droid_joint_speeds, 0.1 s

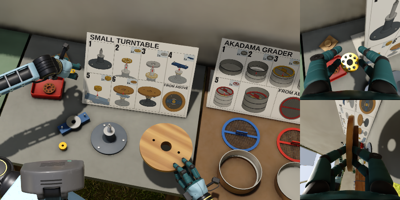R joints -4 29 6 102 122 -63 97, 482 -185 125, 44 89 11, 4 10 -99, 5, tips 19 -11 131, 19 10 130, -19 10 130, -19 -11 131. L joints 84 71 -81 102 -116 61 -51, 606 360 157, 64 3 -77, 5 -100 0, 37, tips 19 27 131, 19 -26 131, -19 -30 132, -19 30 132. Torso joints 650. Base. Camera -275 -353 1717, 50 21 -84, 50 -87 8

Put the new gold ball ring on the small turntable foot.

[0.00, 0.00, 0.00, 0.00, 0.00, 0.00, 0.00, 1.00, 0.000, 0.000, 0.000, 0.000, 0.000, 0.000, 0.000, 0.000, 0.000, 0.000, 0.000, 0.000, 0.00, -0.02, 0.00, 0.58, -0.06, 0.08, 0.19, 0.67, 0.000, 0.000, 0.000, 0.000, 0.000, 0.000, 0.000, 0.011, -0.005, 0.000, 0.000, 0.000, 0.000, 0.000, 0.000, 0.00]
